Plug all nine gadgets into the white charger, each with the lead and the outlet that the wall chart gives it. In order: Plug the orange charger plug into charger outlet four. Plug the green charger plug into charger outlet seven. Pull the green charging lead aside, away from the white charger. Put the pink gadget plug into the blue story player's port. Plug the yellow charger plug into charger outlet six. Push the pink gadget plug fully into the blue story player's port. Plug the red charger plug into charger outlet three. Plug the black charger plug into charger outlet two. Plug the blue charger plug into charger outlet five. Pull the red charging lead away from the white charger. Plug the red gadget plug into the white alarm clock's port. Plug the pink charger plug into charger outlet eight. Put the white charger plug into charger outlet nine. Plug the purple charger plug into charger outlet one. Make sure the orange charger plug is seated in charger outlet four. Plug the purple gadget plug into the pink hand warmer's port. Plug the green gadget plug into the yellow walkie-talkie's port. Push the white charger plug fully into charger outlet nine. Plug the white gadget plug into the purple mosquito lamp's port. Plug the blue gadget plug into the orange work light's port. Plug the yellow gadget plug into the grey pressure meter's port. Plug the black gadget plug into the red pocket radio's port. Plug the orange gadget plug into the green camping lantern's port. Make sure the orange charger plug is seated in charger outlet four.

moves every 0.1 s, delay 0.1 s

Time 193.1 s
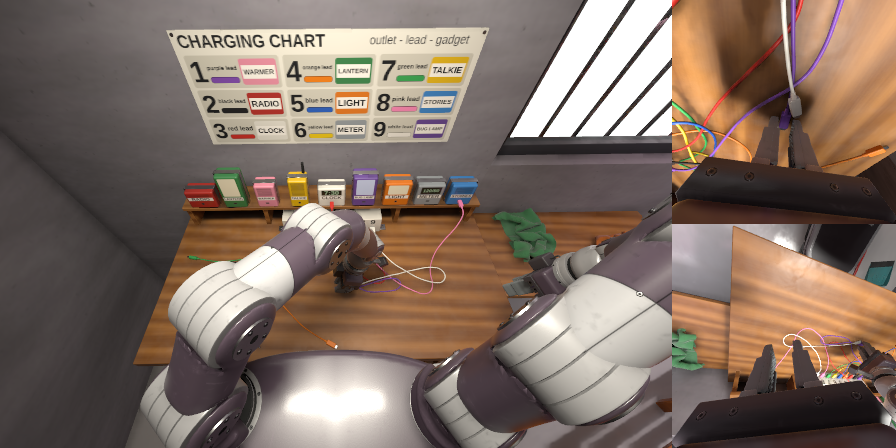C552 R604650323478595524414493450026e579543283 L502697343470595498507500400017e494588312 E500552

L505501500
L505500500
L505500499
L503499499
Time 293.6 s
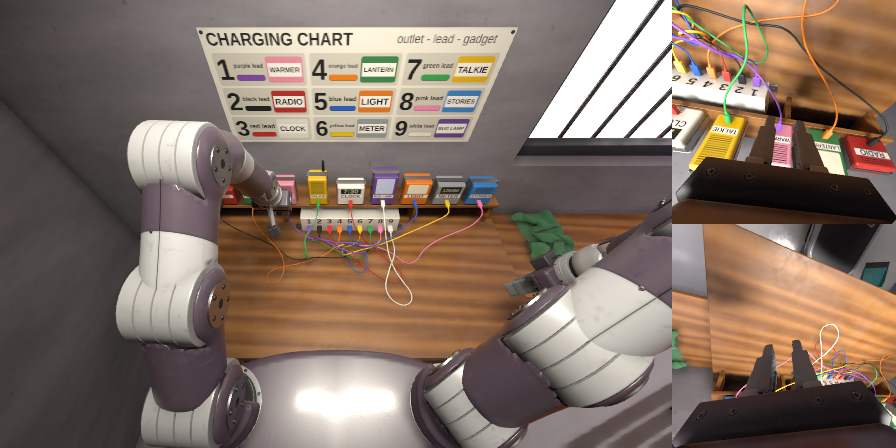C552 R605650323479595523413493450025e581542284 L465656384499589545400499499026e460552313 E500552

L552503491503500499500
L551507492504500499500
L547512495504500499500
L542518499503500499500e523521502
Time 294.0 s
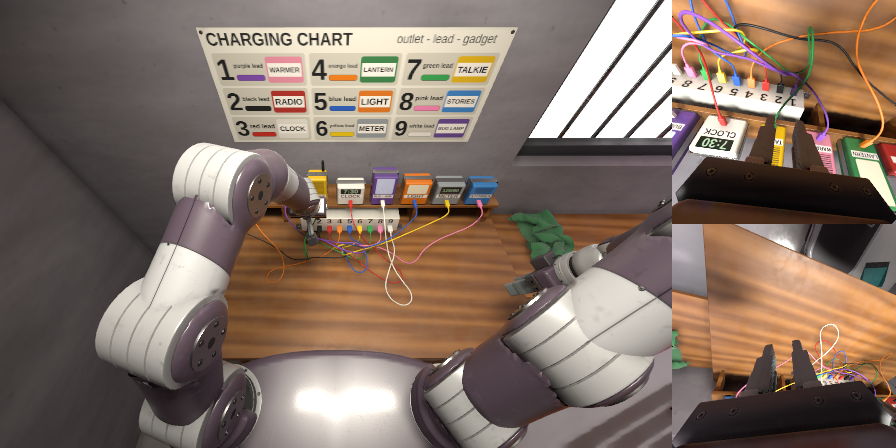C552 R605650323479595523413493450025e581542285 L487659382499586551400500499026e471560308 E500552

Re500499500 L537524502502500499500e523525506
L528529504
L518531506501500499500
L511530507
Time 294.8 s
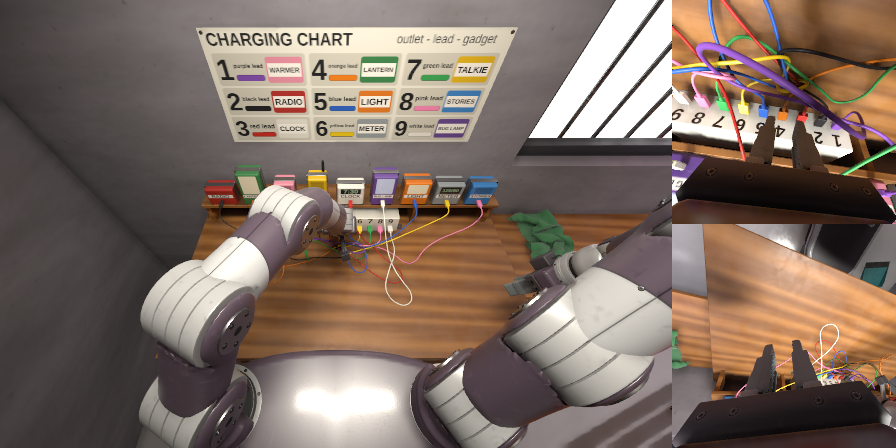C552 R605650323479595523413493450025e581542284 L503683388499585552400500499026e482583316 E500552

L500509504
hold
hold
hold
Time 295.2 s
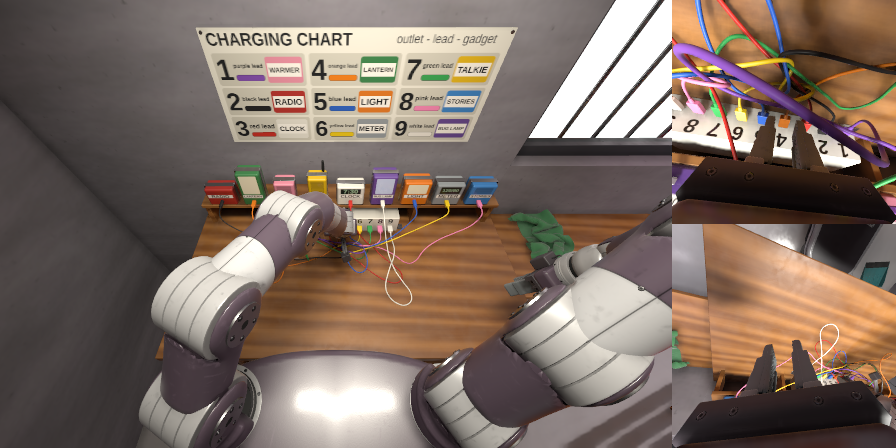C552 R605650323479595523413493450025e581542284 L503686389500585553400500499026e482585317 E500552

hold
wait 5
L499502503
L499506506501501500500
L499509508
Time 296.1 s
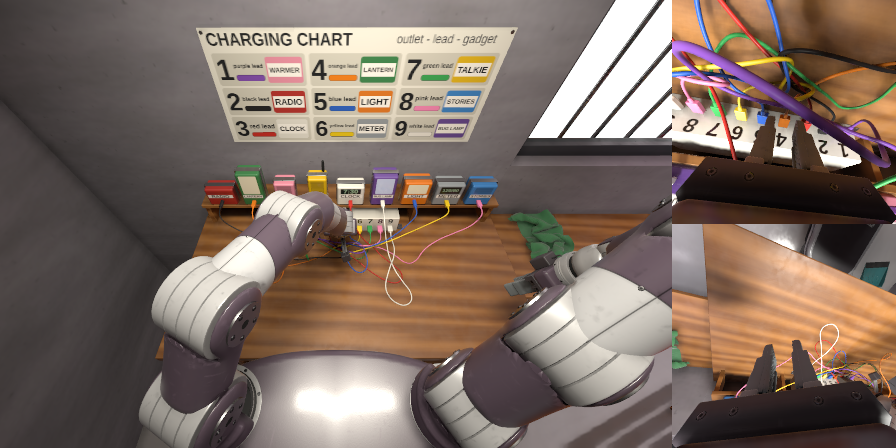C552 R605650323479595523413493450025e581542285 L503687391500585553400500499026e482587318 E500552

L498511508500500501500
L499509505
L499506502
hold
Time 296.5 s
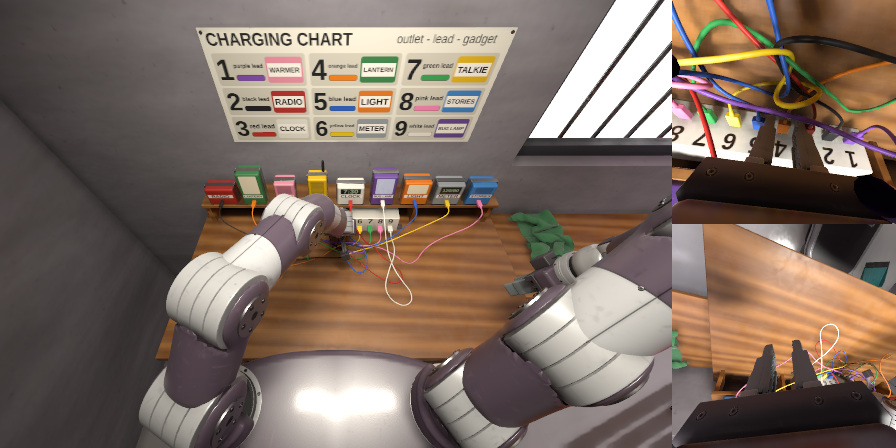C552 R605650323479595523413493450025e581542284 L503691394499585553400499499026e483592321 E500552

L499500499
hold
L499499499500500500474
L499499499
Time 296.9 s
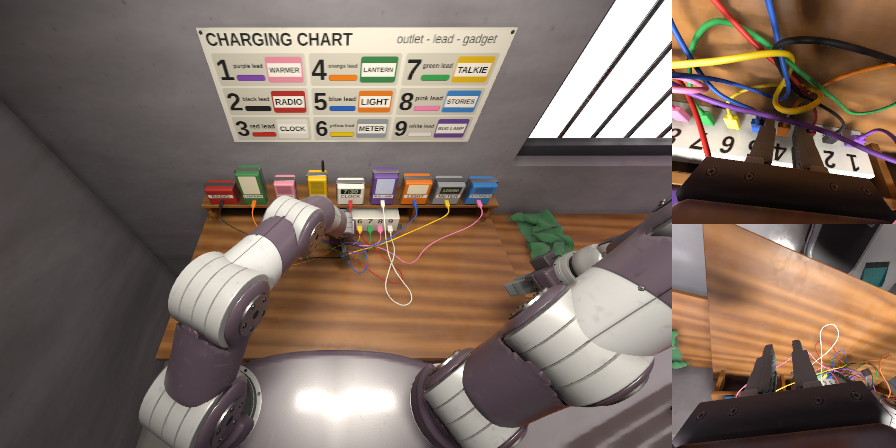C552 R605650323479595523413493450025e581542284 L503692394499585553400499499026e483592321 E500552

hold
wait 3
L499499499
L499499500499500500500
L499498502498500500500
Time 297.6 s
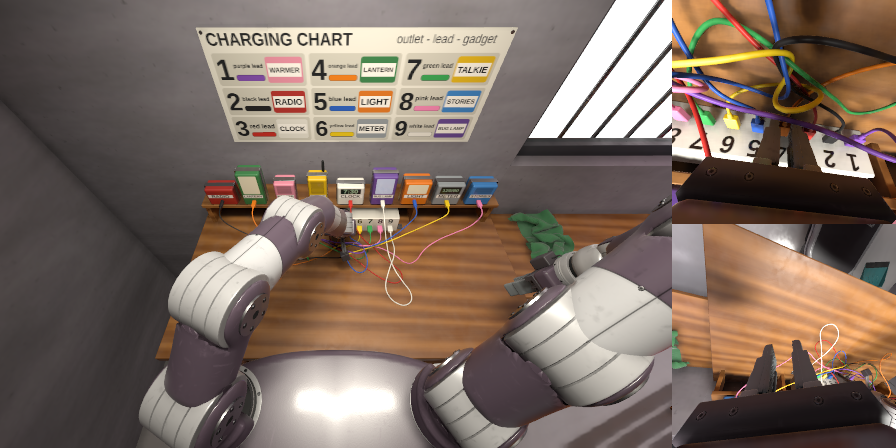C552 R605650323479595523413493450025e581542284 L503692394499585553400499499015e483592321 E500552

L499498504
L499497506
L499497507
hold
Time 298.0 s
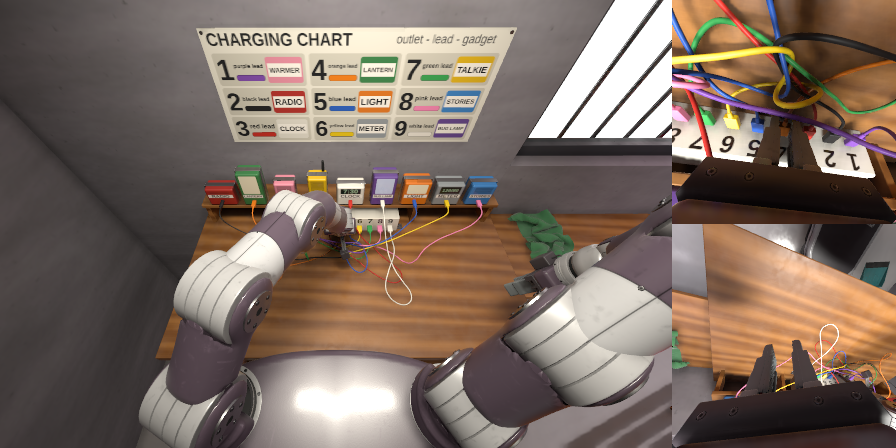C552 R605650323479595524413493450025e581542285 L503691395499587550400499499015e483590324 E500552

hold
L499498502501500500500
L499499498500500500500
L499499497
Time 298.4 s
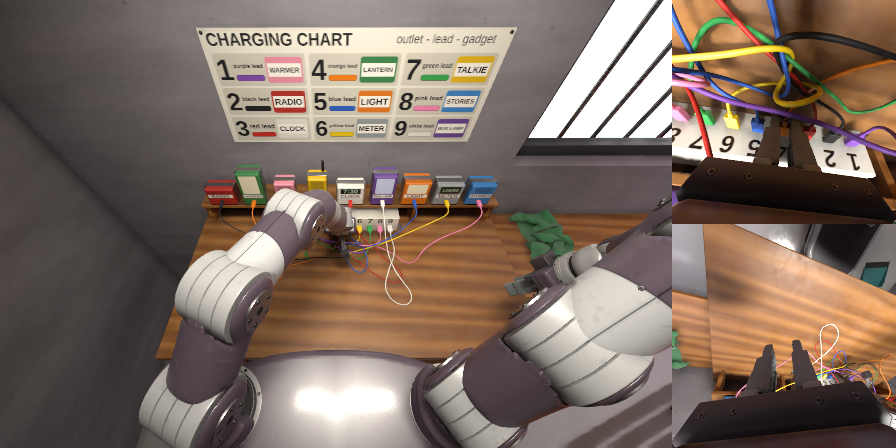C552 R605650323479595523413493450025e581542284 L503691394499587550400499499015e483590323 E500552

L499499497
L499499497
hold
L499499497499500500510
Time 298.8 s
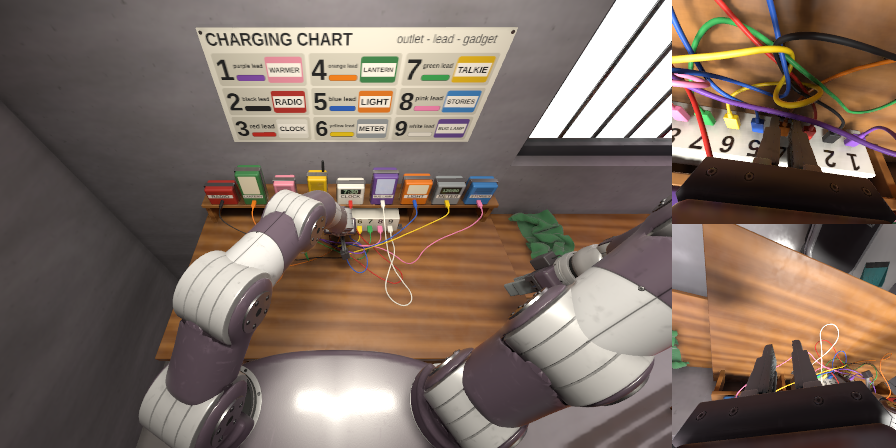C552 R605650323479595523413493450025e581542284 L503691394499586550400499499015e483590322 E500552

hold
hold
hold
hold
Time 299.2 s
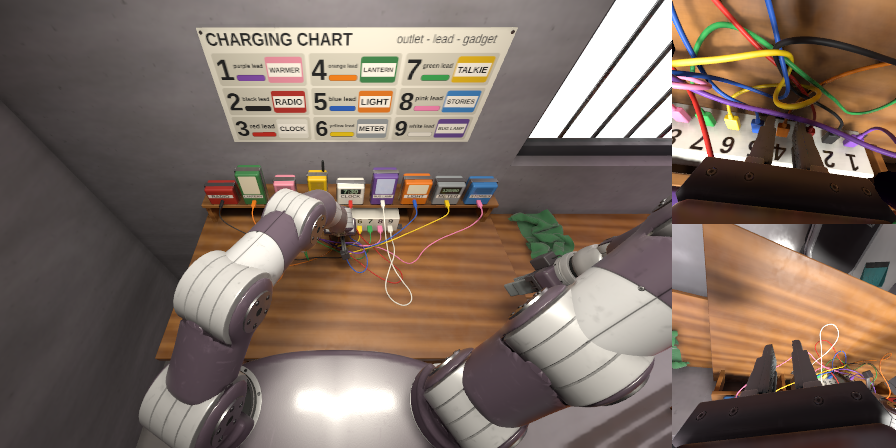C552 R605650323479595524413493450025e581542284 L503691393499587549400499499025e483590323 E500552

hold
hold
hold
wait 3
L499496498
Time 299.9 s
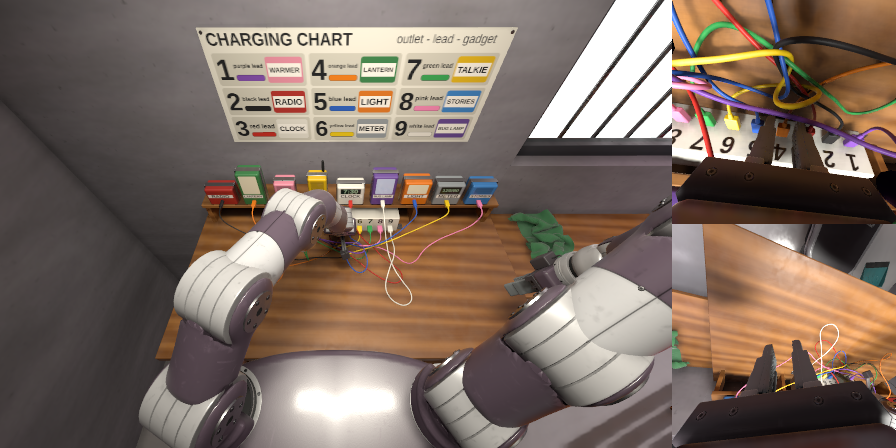C552 R605650323479595523413493450025e581542284 L503691393499587549400499499025e483590323 E500552

L499493496501500500500
L500489493502500499500
L500486490503500499500
L499484488
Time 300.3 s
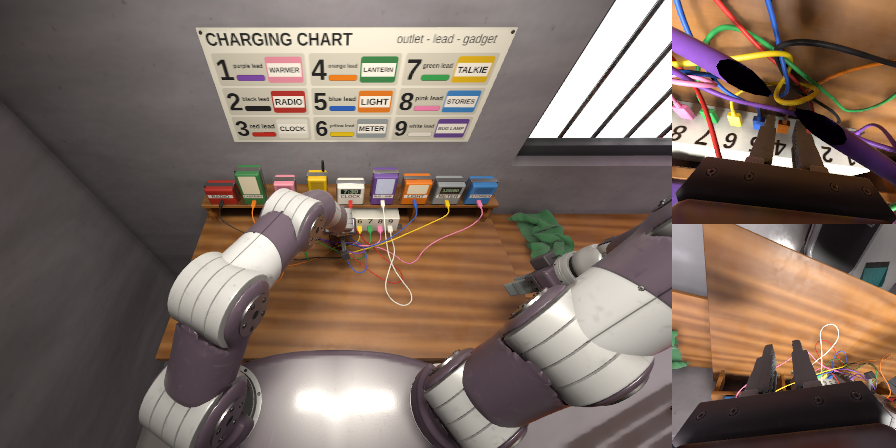C552 R605650323479595523413493450025e581542284 L503688391500586551400500500025e482587319 E500552

L497484487502500500500
L496487489
L496491492
L497496495
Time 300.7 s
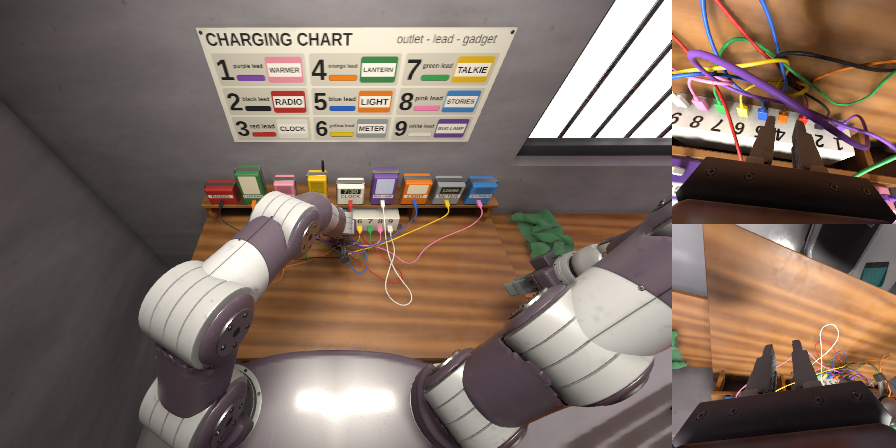C552 R605650323479595523413493450025e581542285 L502682387500584554400500500025e481582314 E500552

hold
L499499499
hold
hold
hold
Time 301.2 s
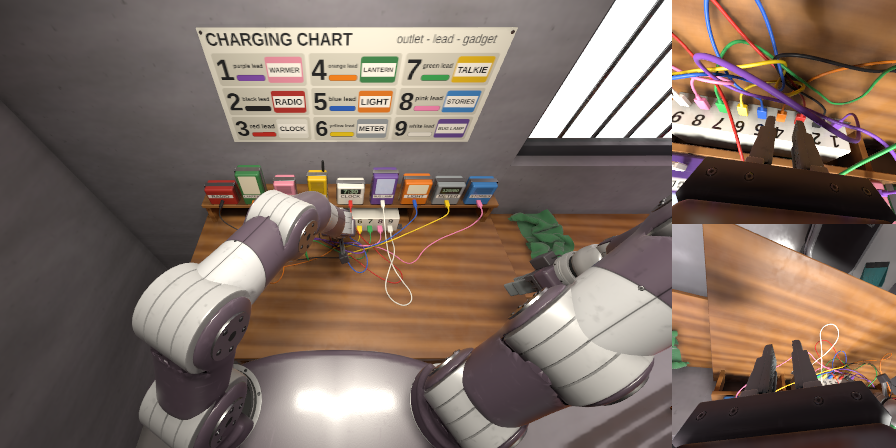C552 R605650323479595523413493450025e581542284 L502681386500584553400500500025e481581314 E500552

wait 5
L499494499
L498488498
L497481496
L496474496
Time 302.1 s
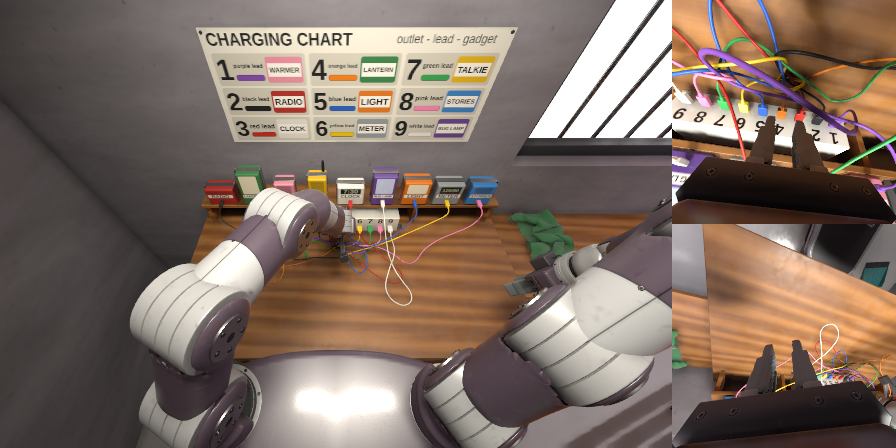C552 R605650323479595523413493450025e581542284 L502678386500584554400500500025e480577312 E500552

L495469496
L493469495500500500506
Re500499500 L488471492499500501500e494471494
L482475489498500503508
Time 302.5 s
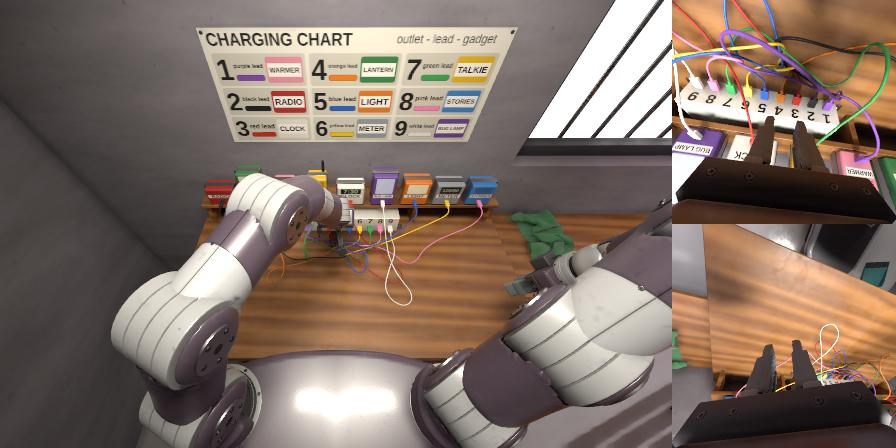C552 R605650323479595523413493450025e581542285 L499665384500584554400500500031e477565309 E500552

L471481485496501507500
L461486481494503509500
L455488478493503510500
L454490476493502510500
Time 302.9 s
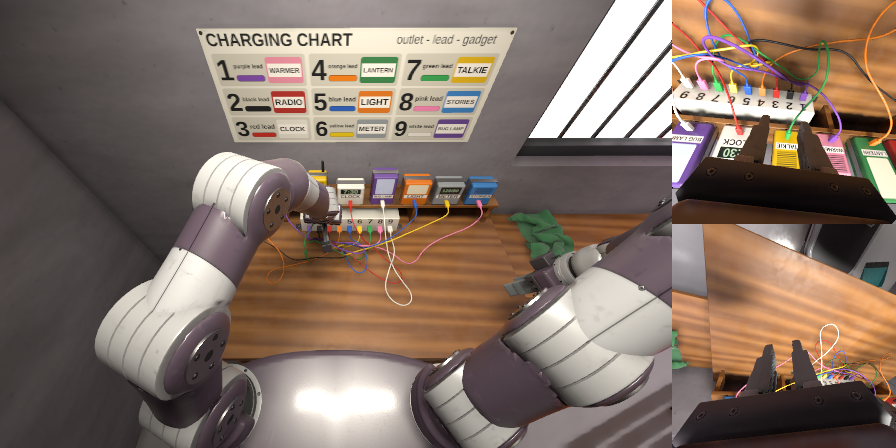C552 R605650323479595523413493450025e581542285 L486657377493587548401490503040e471555305 E500552

L453489475493502510500
L454489474492503509500
L454488473492503508500
L455488473492502508500
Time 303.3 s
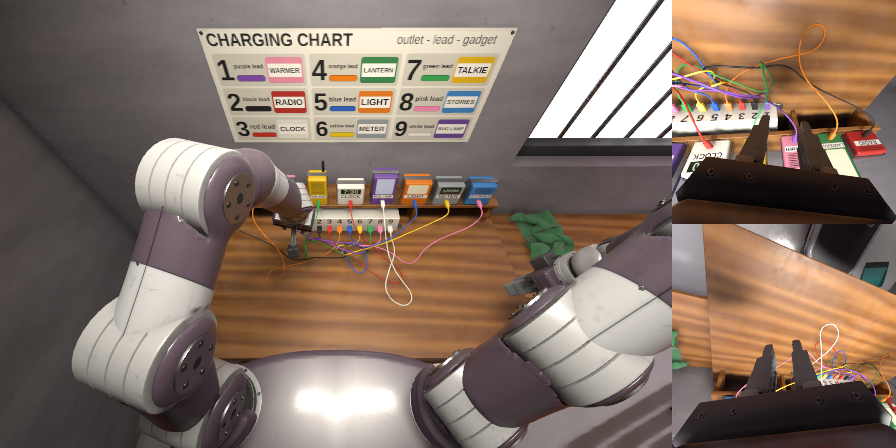C552 R605650323479595523413493450025e581542285 L466653366483591539403477510040e463547299 E500552

L455489471491501507500
L455491470490501505500
L456495469489501504500
L457499468488500502500
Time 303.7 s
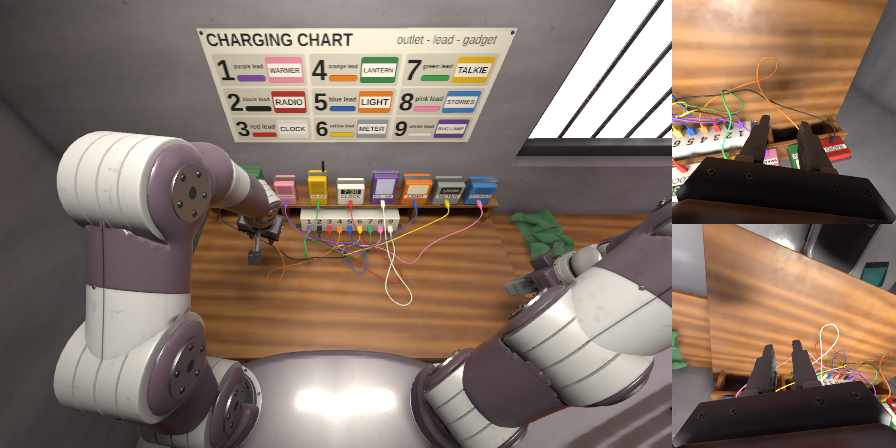C552 R605650323479595523413493450025e582542285 L447648353477593527405472516040e456541293 E500552

L457501467487499500500
L457502467487500499500
L457502467488501496500
L458502468490501493500
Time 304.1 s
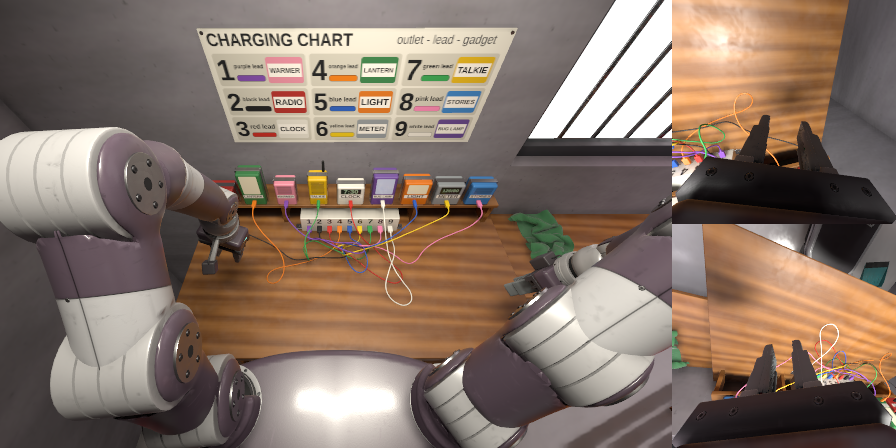C552 R605650323479595523413493450025e582542285 L429649338479597509405477522040e448539290 E500552

L460502469492503489500
L465502471495505487500
L471502475499506487500
L477503478502507487500
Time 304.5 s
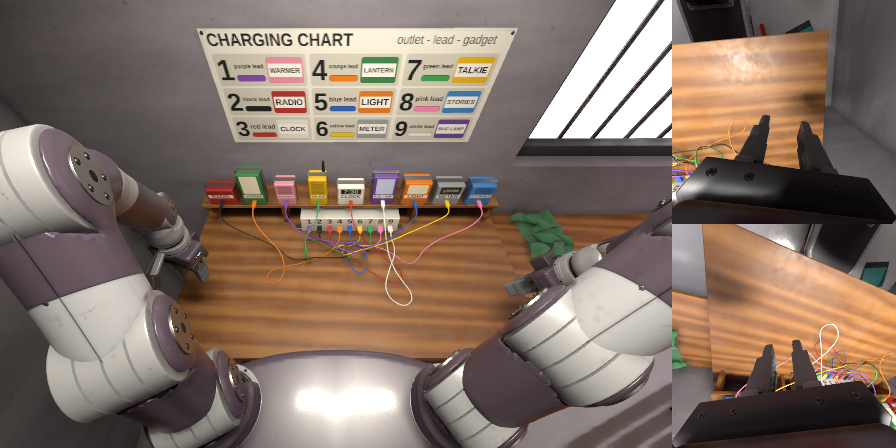C552 R605650323479595523413493450025e582542285 L414650326498600501404498529040e436539288 E500552

L479502484506508488500
L478501491509508490500
L477499497512507493500
L477498500513506496500
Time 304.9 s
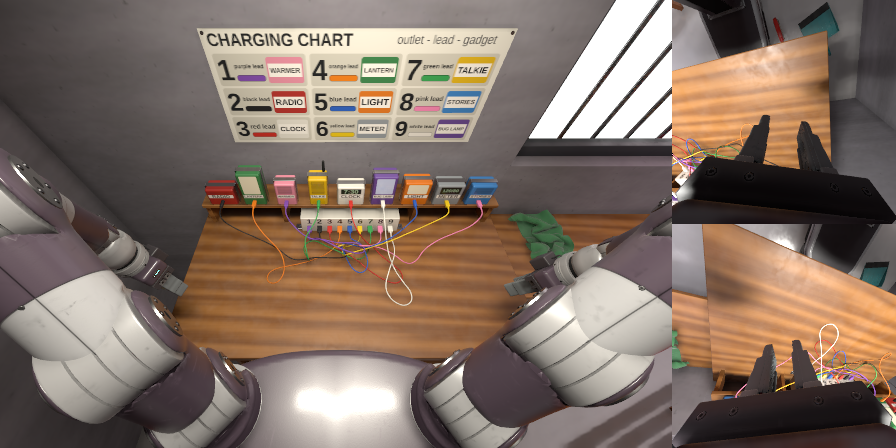C552 R605650323479595523413493450025e582542285 L404651320517598512409511541040e426542284 E500552

L482498502510505499500
L488498502507503500500
L494499501
hold
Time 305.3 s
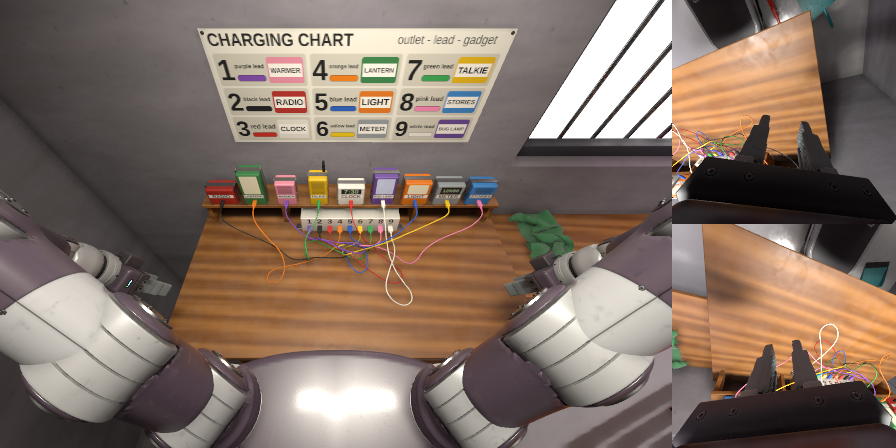C552 R605650323479595524413493450025e582542285 L398650321521595524412507547040e422543283 E500552

L500499499500500500500
hold
hold
hold
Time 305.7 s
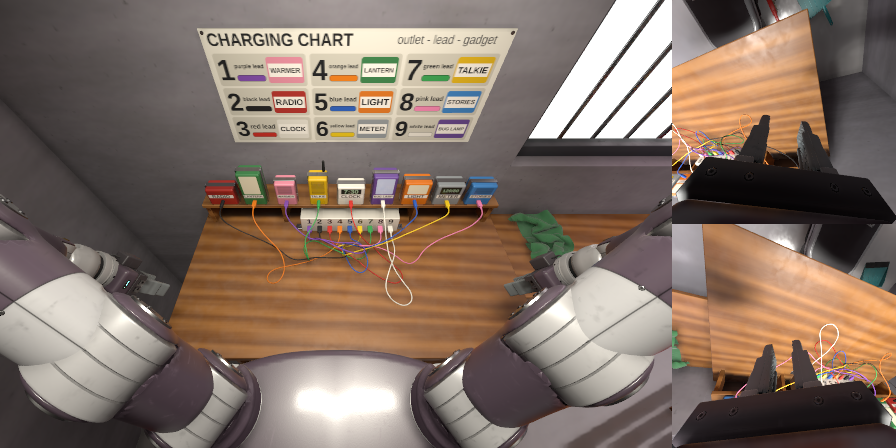C552 R605650323479595523413493450025e582542285 L397650321520595524412507547040e422543283 E500552

hold
hold
hold
hold
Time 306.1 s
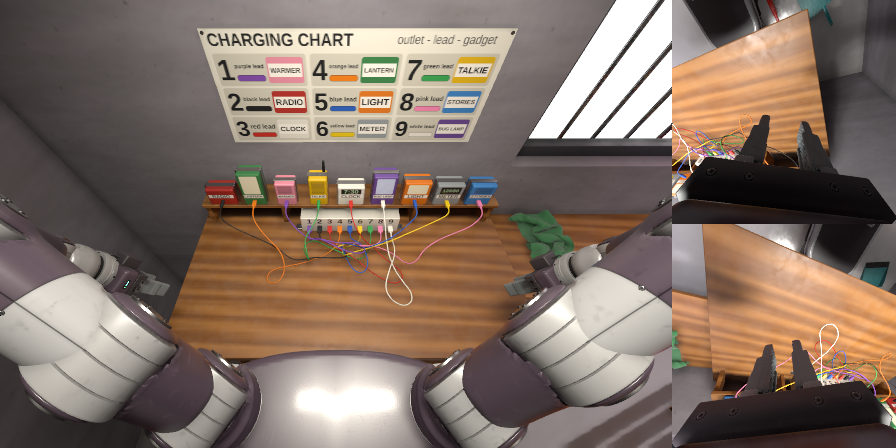C552 R605650323479595523413493450025e582542285 L398650321520595524412507547040e422543283 E500552

done
